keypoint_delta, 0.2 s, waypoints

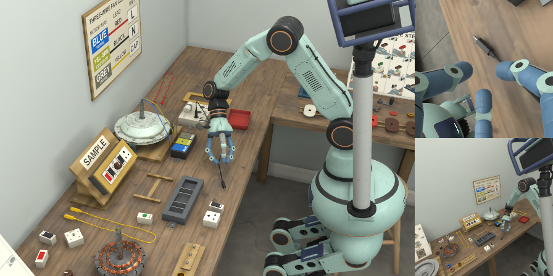R 87 1046 1378, 11 70 -70, -10 71 70, 27, tips 0 -21 147, 18 11 147, -18 10 147. Base. Camera 1894, 2 57 82, 100 -3 0

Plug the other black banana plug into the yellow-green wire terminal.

R502521478500494498502491489t500499500i500500500m500500500 B500500500
